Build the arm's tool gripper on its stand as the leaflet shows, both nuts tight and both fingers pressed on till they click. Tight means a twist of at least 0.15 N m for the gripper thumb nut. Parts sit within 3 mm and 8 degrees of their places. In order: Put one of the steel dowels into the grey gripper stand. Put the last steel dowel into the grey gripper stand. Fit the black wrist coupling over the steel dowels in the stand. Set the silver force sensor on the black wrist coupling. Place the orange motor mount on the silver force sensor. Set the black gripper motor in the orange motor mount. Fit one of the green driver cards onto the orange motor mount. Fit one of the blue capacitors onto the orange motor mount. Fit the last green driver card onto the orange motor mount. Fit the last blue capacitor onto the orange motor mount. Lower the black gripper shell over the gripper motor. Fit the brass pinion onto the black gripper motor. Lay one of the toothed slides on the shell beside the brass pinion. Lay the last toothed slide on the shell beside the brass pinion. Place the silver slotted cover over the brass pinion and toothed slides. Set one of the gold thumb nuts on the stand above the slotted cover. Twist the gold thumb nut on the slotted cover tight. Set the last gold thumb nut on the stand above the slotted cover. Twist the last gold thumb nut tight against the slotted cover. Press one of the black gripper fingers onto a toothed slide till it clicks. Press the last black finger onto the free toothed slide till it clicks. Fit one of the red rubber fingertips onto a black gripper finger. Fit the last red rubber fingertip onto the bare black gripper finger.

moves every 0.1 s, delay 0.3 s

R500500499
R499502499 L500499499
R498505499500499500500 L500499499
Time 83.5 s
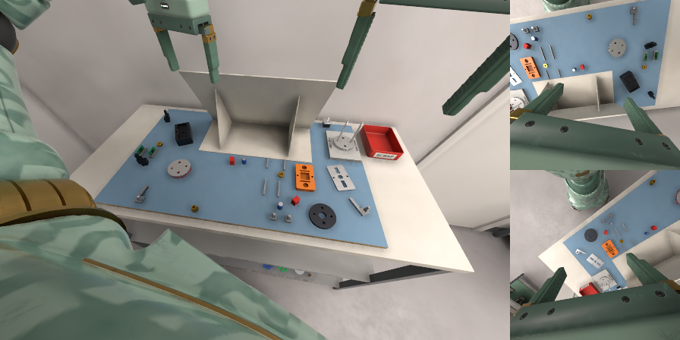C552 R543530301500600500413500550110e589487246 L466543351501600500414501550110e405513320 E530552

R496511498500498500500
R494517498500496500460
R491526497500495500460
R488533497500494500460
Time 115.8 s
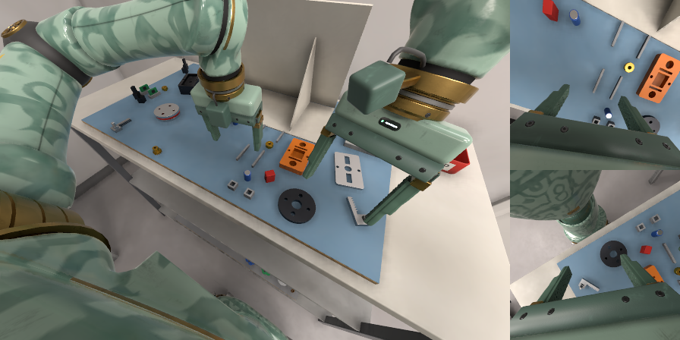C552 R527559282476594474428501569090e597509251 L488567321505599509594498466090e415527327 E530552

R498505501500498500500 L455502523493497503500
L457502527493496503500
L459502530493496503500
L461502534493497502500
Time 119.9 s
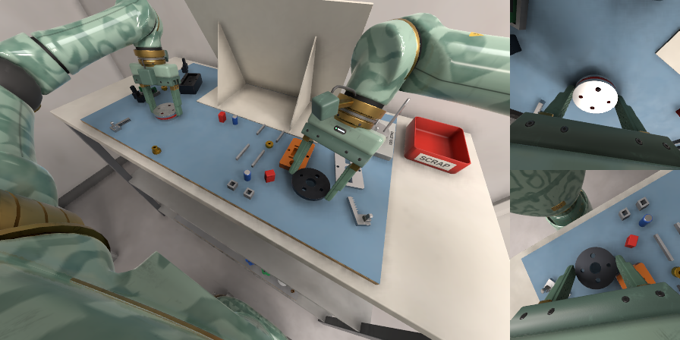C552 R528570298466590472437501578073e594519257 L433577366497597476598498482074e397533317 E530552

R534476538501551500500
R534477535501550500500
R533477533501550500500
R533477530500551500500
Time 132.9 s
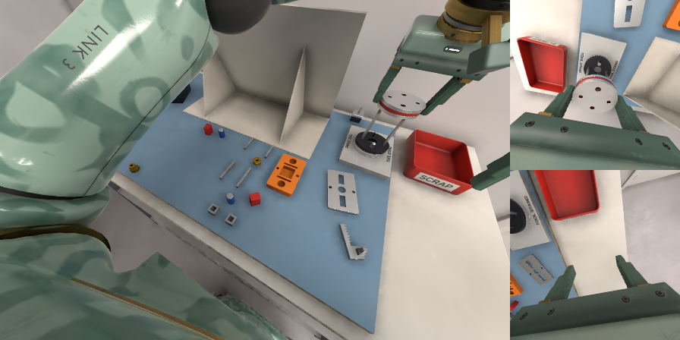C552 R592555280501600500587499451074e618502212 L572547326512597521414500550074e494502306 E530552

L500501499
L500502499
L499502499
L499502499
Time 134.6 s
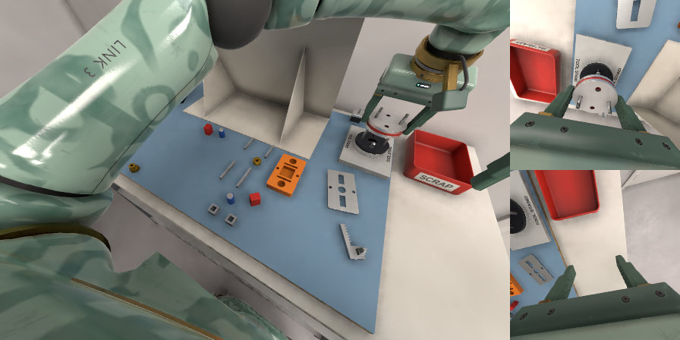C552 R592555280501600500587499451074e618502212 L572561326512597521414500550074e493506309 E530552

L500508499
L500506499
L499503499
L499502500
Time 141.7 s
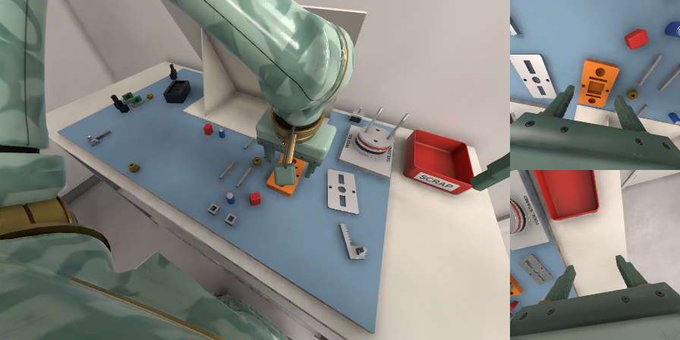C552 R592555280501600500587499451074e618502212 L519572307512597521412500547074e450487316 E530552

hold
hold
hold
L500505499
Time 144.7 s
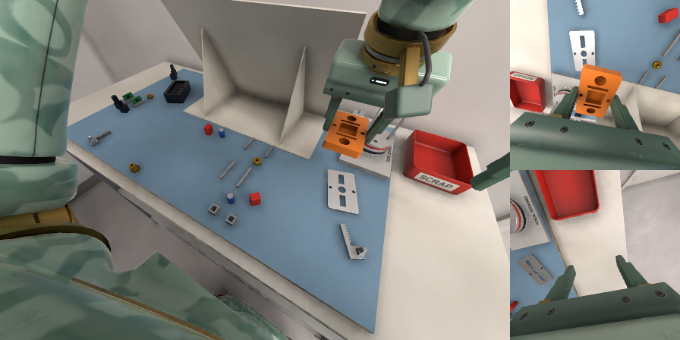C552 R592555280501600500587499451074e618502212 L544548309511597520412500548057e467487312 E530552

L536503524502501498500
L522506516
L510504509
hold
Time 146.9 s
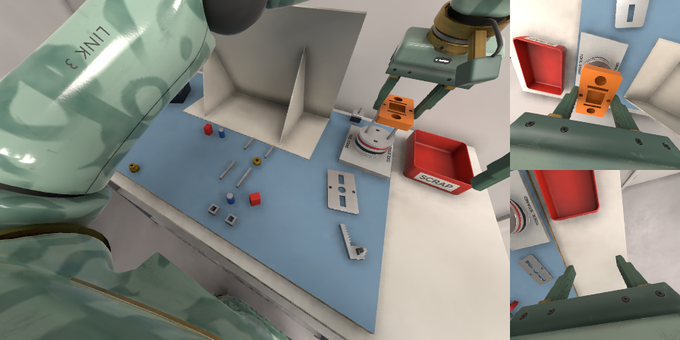C552 R592555280501600500587499451074e618502212 L572550326513597521413501550057e493502307 E530552

hold
L500502499
L499506499
L499514500
L500522500
L500525500
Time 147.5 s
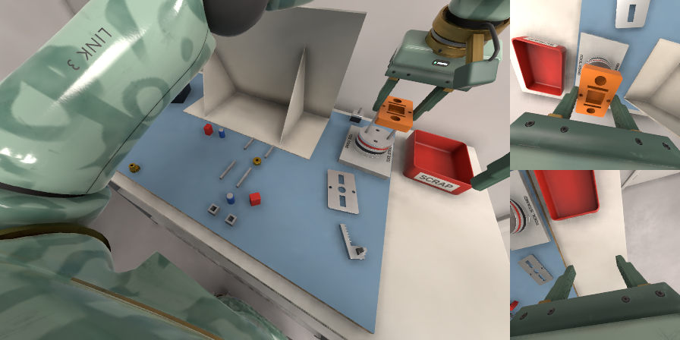C552 R592555280501600500587499451074e618502212 L572552326513597521413501550057e493502307 E530552

L500523499
L500517499
L500511499
L500505500
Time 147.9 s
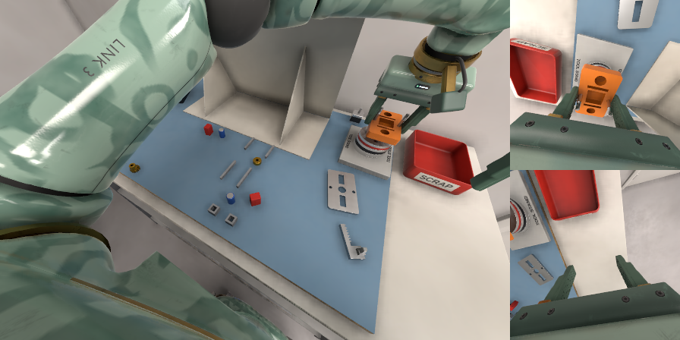C552 R592555280501600500587499451074e618502212 L572561326513597521413501550057e493506309 E530552

hold
hold
L500501499500500500500
hold
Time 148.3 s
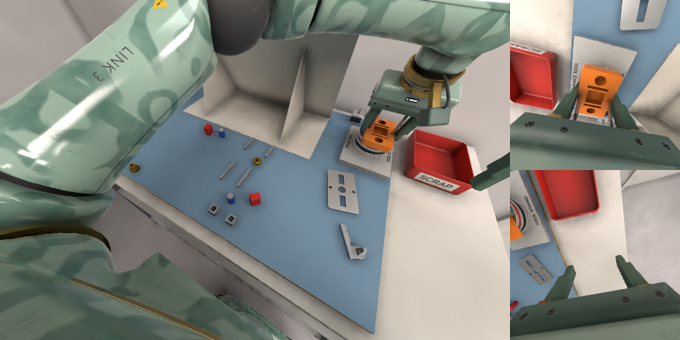C552 R592555280501600500587499451074e618502212 L572565326513597521413501550057e493508311 E530552

hold
L500500499
L500499500500500500514
L500499500500500500508
hold
L499499499
hold
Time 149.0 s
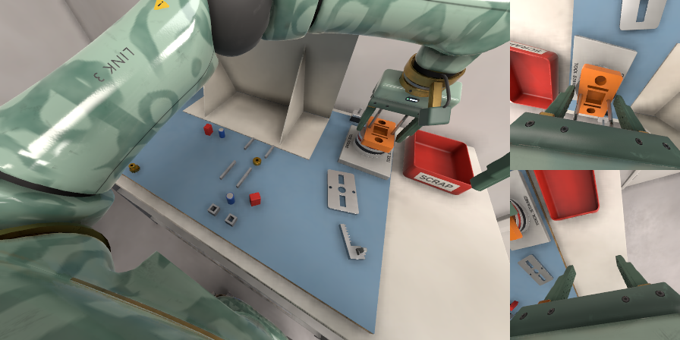C552 R592555280501600500587499451074e618502212 L572565326513597520413501550071e493508311 E530552

hold
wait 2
L500494499
L500487499
L500475499
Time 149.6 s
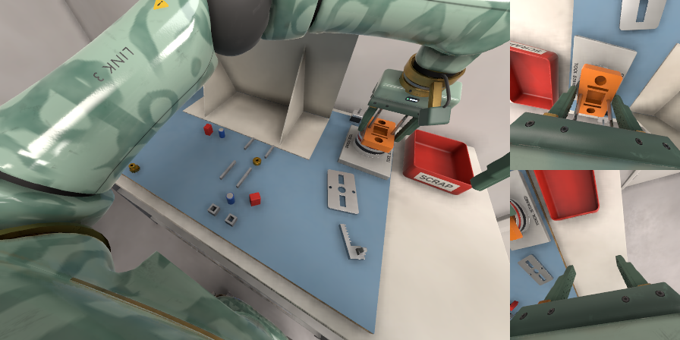C552 R592555280501600500587499451074e618502212 L572565326513597521413501550065e493508311 E530552

L499466499
L498464497499501500500
L496469495498503501500
L491481491497505502500
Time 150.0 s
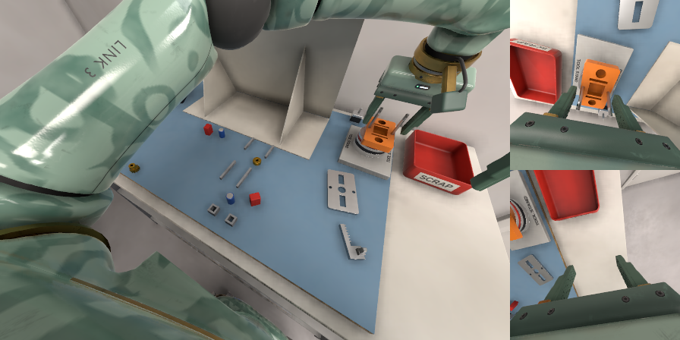C552 R592555280501600500587499451074e618502212 L572558326513597521413501550065e493506309 E530552

R500499501500500500470 L486492487497507503500
R501499507501500500500 L477500482496509504500
R503500516502500499500 L470503477495510504500
R505501533505500497500 L461504474494510504500
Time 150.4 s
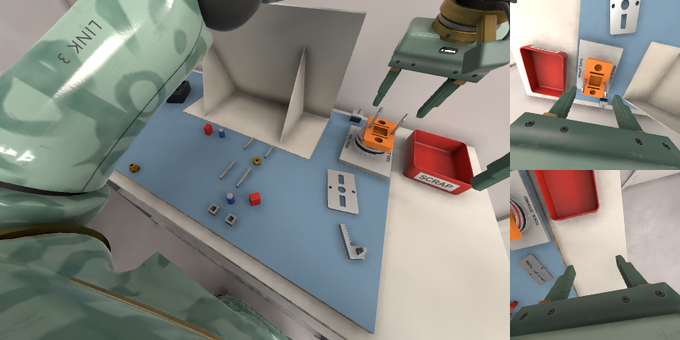C552 R592555280501600500587499451070e618502212 L570547324512598517416501554065e492501307 E530552

R506502548507500496500 L453505473494510505500
R505502558509499495500 L445505471494510505500
R503502563511499494500 L440505470494510505500
R497502565511499494500 L441505472495509505500
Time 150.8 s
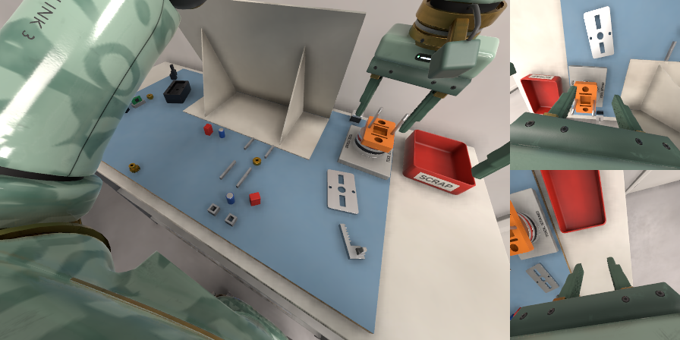C552 R594555290503600504587499451044e617502217 L556549314509599509424501565065e481498313 E530552

R493502564511500494500 L447507475496508505500
R488502563512500494500 L460509482497505504500
R484501562512499494500 L474509488498503503500
R478501561512499493500 L488506494
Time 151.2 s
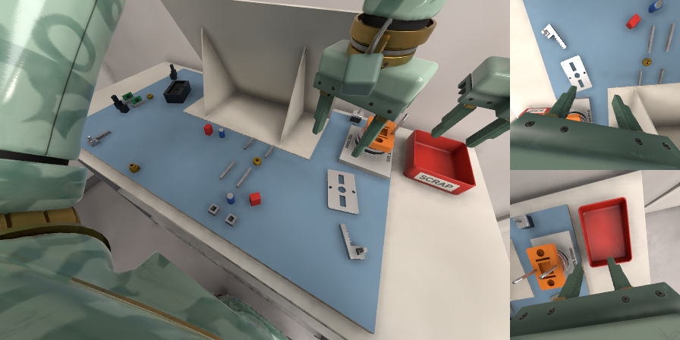C552 R594557316510598517588499453044e610504234 L533551303504600502434501575065e463495320 E530552

R473502559512499494500
R471507553511499494500 L499500499
R472513546510499495500
R477515533508500496500
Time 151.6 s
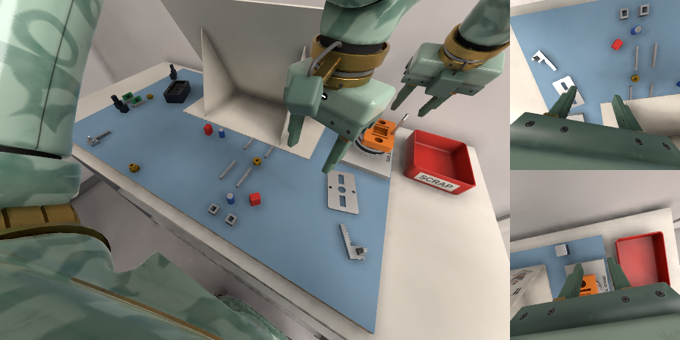C552 R586558341518593532588499453044e597508251 L524554298501600500437500578065e454495321 E530552

R485513520506500498500
R493507509
hold
hold
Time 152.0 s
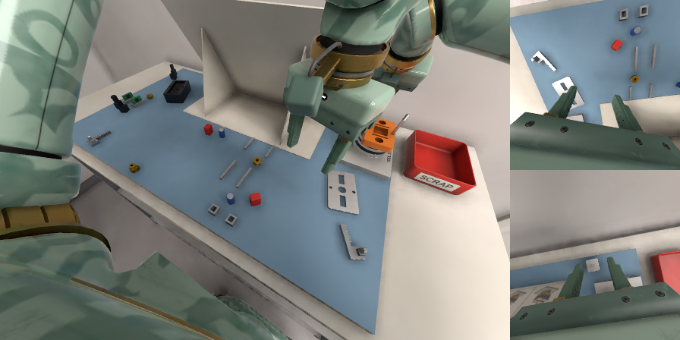C552 R576564358522588542589499454044e582515263 L523554298500600500437500578065e455495321 E530552

hold
R500509500 L494500504500498500483
R500519499 L486500509500494500500
R500526499500501499500 L474500517500489500500
R500524499 L463501524500485500500
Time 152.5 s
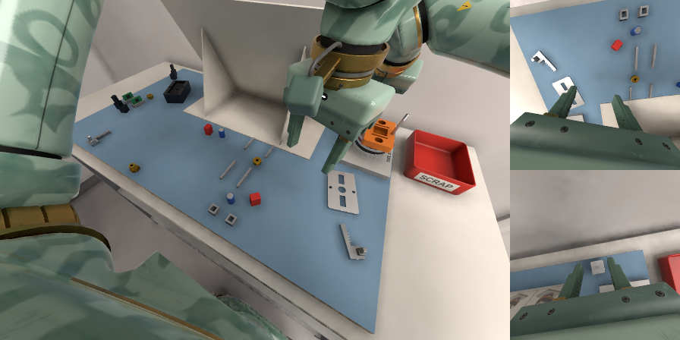C552 R575565360523587544589500454044e580517264 L523554298500600500437500578065e455495321 E530552

R499516499 L454502530500481500500
R499506500500500500473 L449502533500478501500
L446501535500477501500
L446501535500477501500
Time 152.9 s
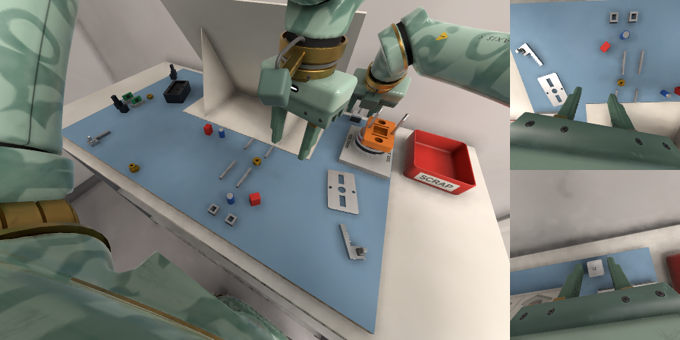C552 R575574359524587544588500453044e581521265 L514554305501600500427501568048e443496323 E530552

L446502535500477501500
L447502535500478501500e453526490
L446502536501478501500e458531490
L445502536501477501500e462531488
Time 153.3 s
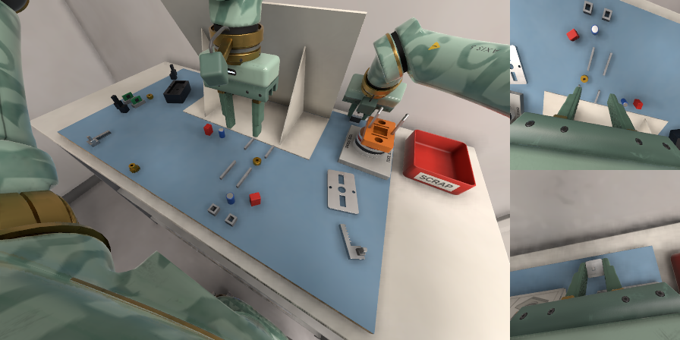C552 R575576360524587544588500453027e582522265 L492555320501600499409501541048e419501320 E530552

L445502535500477501500
L446502535500477501500
L446502536501477501500e477524487
L446501536501477501500
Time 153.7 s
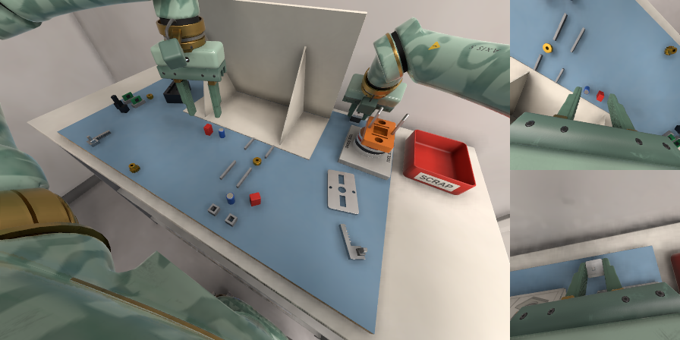C552 R575576359524587544588500453028e582522265 L470556335501600500401501510048e401513315 E530552

L446502536500477501500
L446501535500477501500
L446502535501478502500
L446502535501478502500
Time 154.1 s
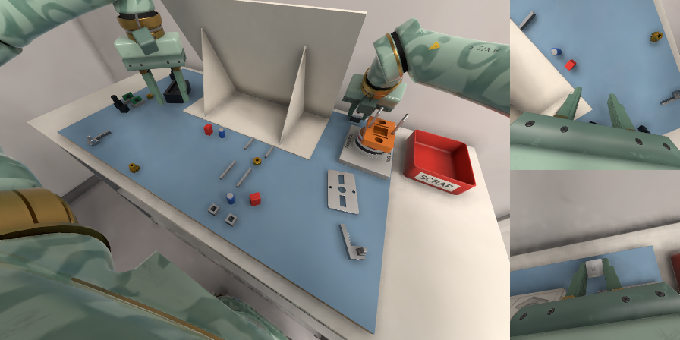C552 R575576359524587544588500453028e582522265 L448557349502600500403502477048e390523310 E530552

L446502535501477501500
L446501536501477501500
L447502536501478501500
L448506534501478501500
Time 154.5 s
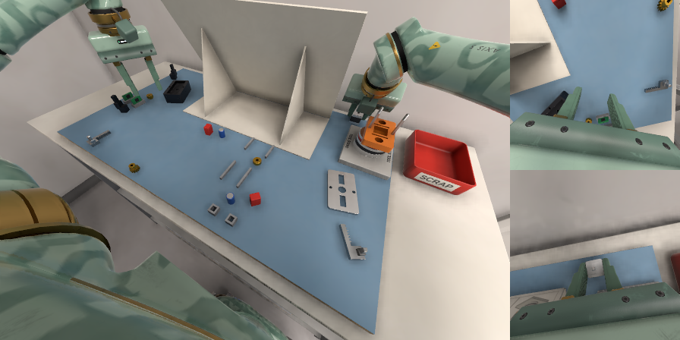C552 R575576359524587544588500453028e582522265 L426558364501600499415501448048e387527307 E530552

L455515529501481501500
L465521523501485501500
L478520515501491502500
L489515508502496501500
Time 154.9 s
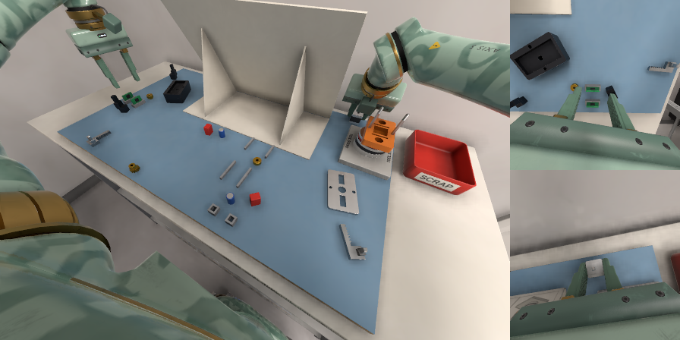C552 R575576359523587544588500453028e582522265 L404560379502600499436501423048e391525311 E530552

L496507503502499501500
hold
L500499500
hold
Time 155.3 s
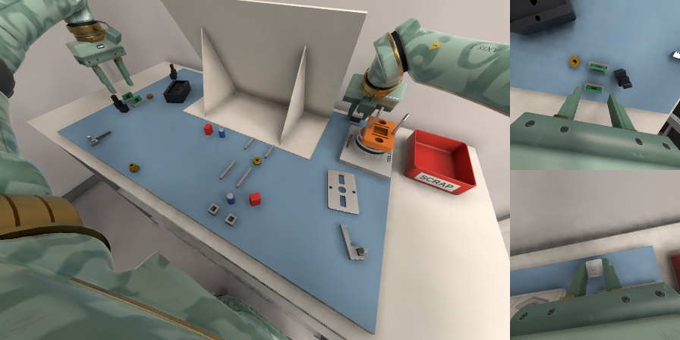C552 R575576359523587544588500453028e582522265 L394568386502600500448501414048e395526315 E530552

R500497498500499500500 L500500500
R499487495500493500500 L501505499500499500500
R498474490500485500500 L501510499
R496462481500472500500 L501513499
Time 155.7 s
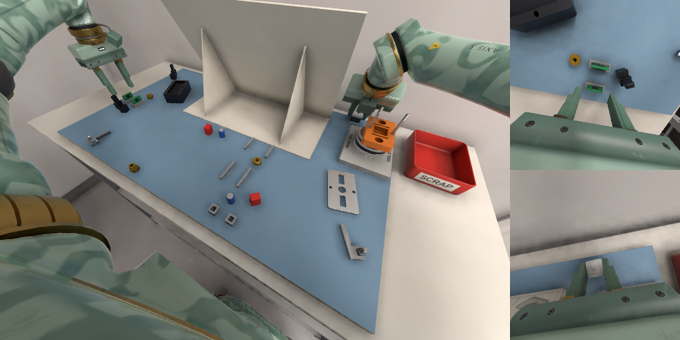C552 R575576359523587544588500453028e582522265 L394569386501600501448501414048e395526314 E530552

R495456473500461501500 L501513499500499500500
R494454468500454501500 L501508499
R493454465500451501500 L501504499500500500473
R493455464499450500500 L500501500
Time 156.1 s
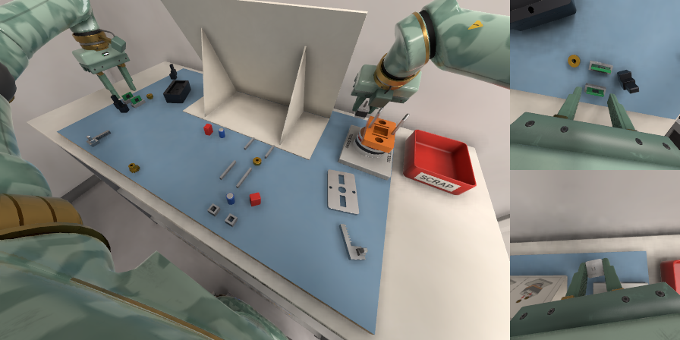C552 R574567355514587548597499474028e589517260 L394573386501600501449501414048e394528314 E530552

R493457463499451500500
R494467465500453501500
R495481468500458501500
R497505477499470501500
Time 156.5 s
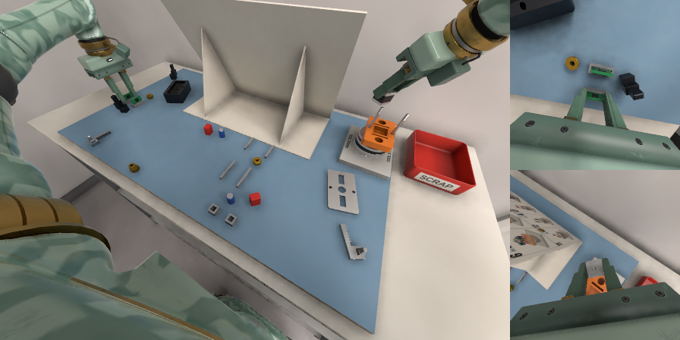C552 R572548342481587545592499540028e602511248 L394576386501600500450501414031e394529314 E530552

R498526486499482500500
R499538493
R500538497500497500500
R499528499
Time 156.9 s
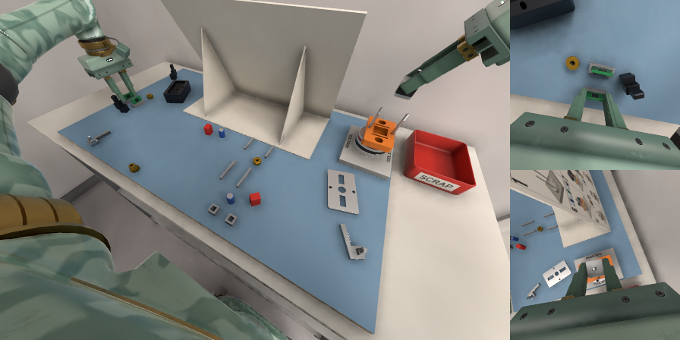C552 R570541330459587527555500583028e605510244 L394576387501600500450501414031e394528314 E530552

R500517499
R500507499
hold
hold
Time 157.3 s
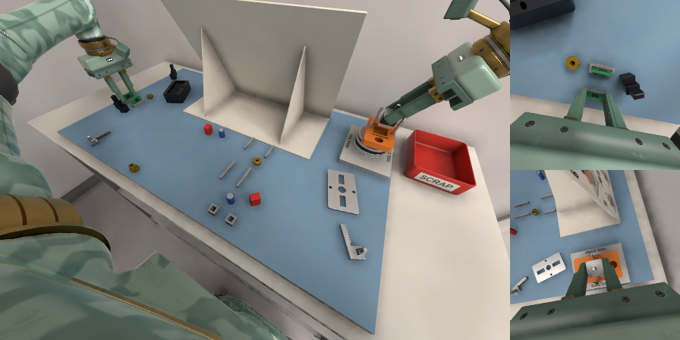C552 R570556328457587524549501587028e608518244 L394576387501600500450501414031e394528314 E530552

hold
R499500499
R500502499
R500503499
R500502500
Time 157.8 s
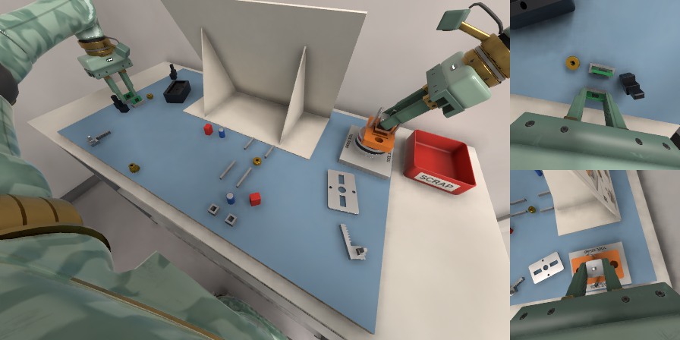C552 R570558328457587524549500587028e609519244 L394576387501600500450501414031e394528314 E530552

R500501500
R500502499
R500502499
R500502499
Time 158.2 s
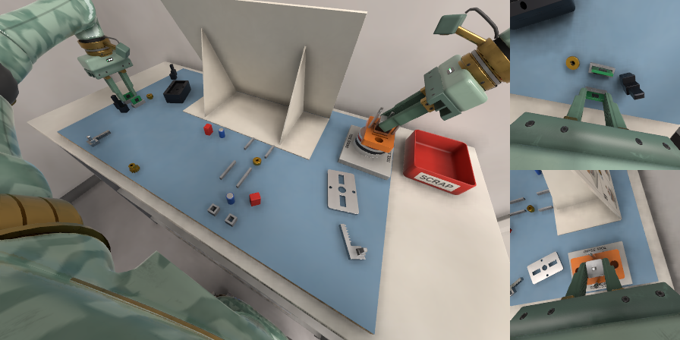C552 R570559328457587524549500587028e609520244 L394576387501600500450501414031e394528314 E530552

R500502500
R500503500
R500503499
R500502499
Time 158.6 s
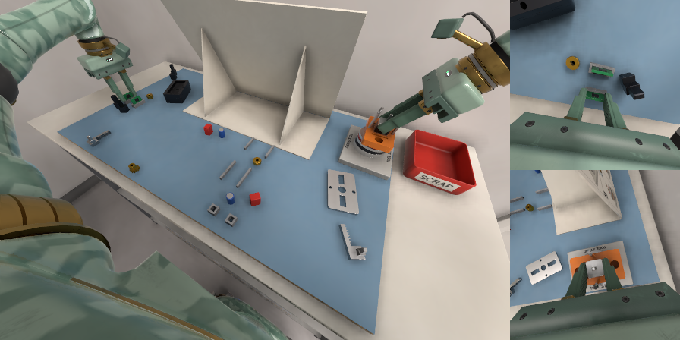C552 R570561328457587524549500587028e609520244 L394576387501600500450501414031e394528314 E530552

R500501499
hold
hold
R500500499500500500515
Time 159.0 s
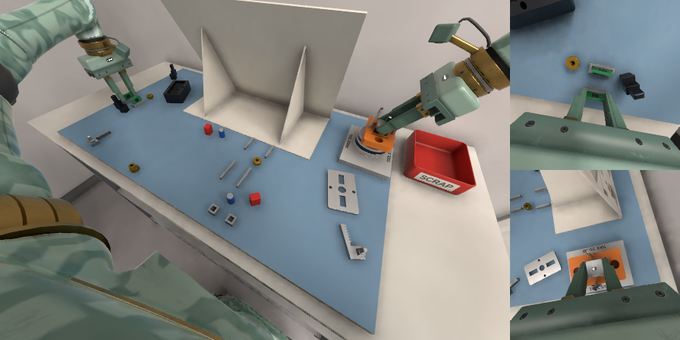C552 R570562328457587524549500587028e609521244 L394576387501600500450501414031e394528314 E530552

R500500500500500500508
hold
hold
hold
hold
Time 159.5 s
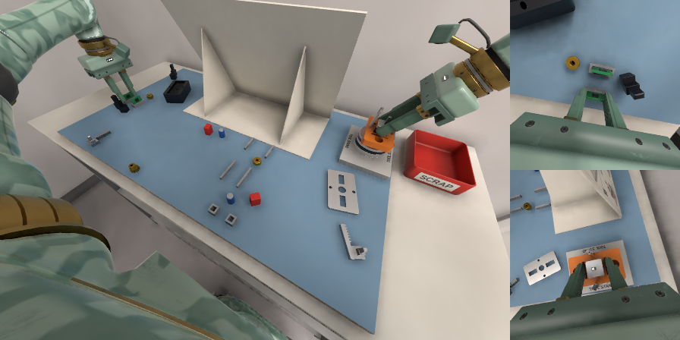C552 R570562328457587524549500587036e610521243 L394576387501600500450501414031e394528314 E530552

R500492499 L500491499e500494500
R500482499 L502482497e499492498
R499468499 L510474492500504499500e497493495
R499460499 L520472485500508500500e493496492
R499464499 L533478476500512500500e488498487
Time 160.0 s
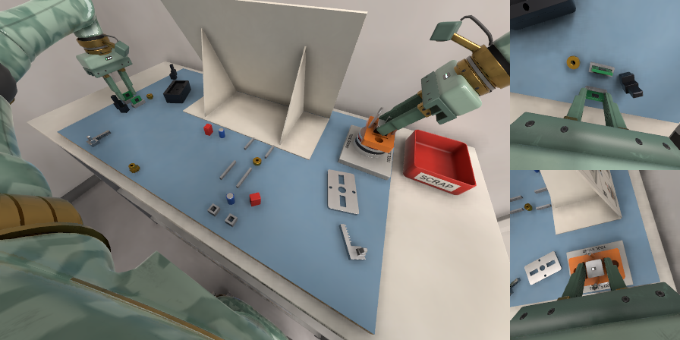C552 R570560328457587524549500587036e609521243 L394574386501600501450501414031e394528314 E530552

R500476499 L543487469499516500500e485505486
R500488499 L550494464499519499500e488507487
L553496463499519499500
L554496461499520499500
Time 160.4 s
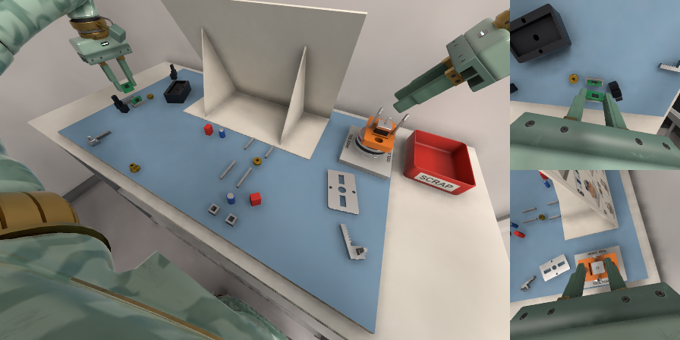C552 R570546328457587524549500587036e607514244 L405564379500600502439502421031e390526310 E530552

L554495461498520499500
R500500500 L554495462498520499500
L553496462499520500500
L553496461499520499500
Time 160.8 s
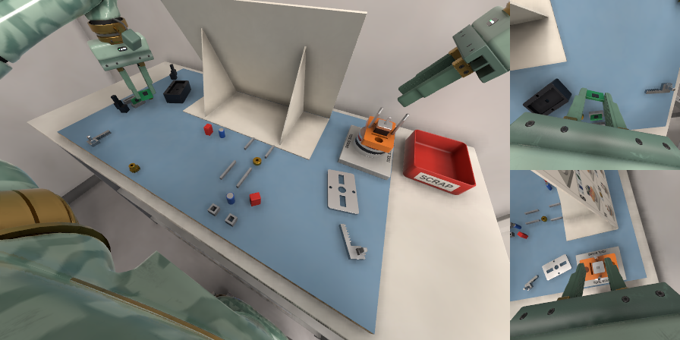C552 R570544328457587524549500587036e606512244 L426562364500600501419501441031e386528306 E530552

L554495461499520499500
L554496461499520499500
L554496461499520499500
L554496461499520499500e528475516
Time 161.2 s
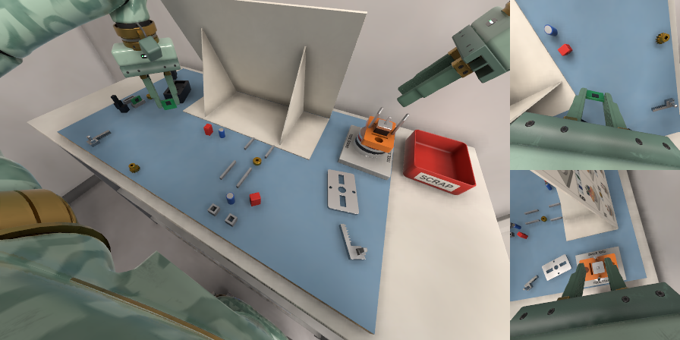C552 R570544328457587524549500587036e606512244 L448560348500600501406501466031e389525309 E530552

L553495462499520500500e534473517
L549495464499519499500
L544497468499516499500
L532498477499512499500
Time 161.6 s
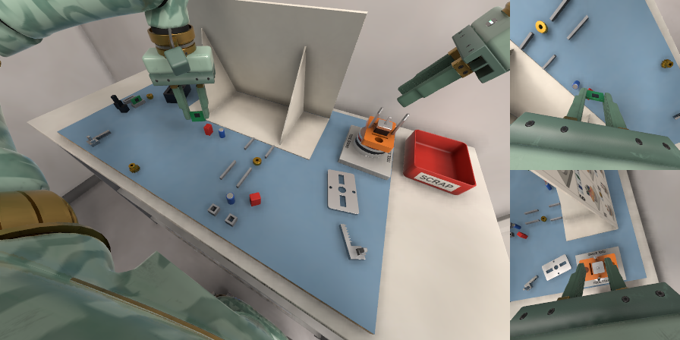C552 R570544328457587524549500587036e606512244 L470559333500600500400500494031e399517315 E530552

L520498485499508499500
L509499492
hold
hold
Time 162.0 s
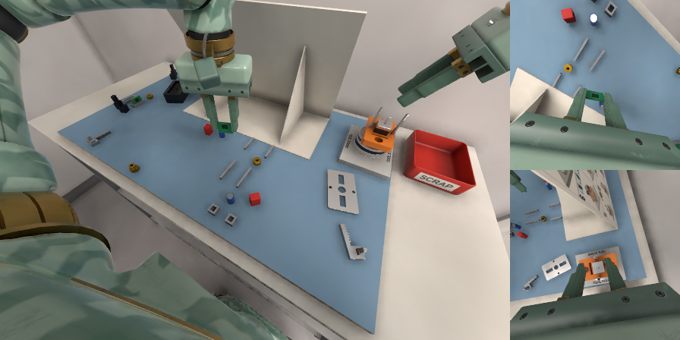C552 R570544328457587524549500587036e605512244 L486558321500600500401500515031e413508321 E530552

hold
R500497499 L500497499
R499491498e497492498 L500492498501500500500e500491497
R499483498e494485497 L499484498e500483495
R499476498501500500500e491479497 L499477498e499475492
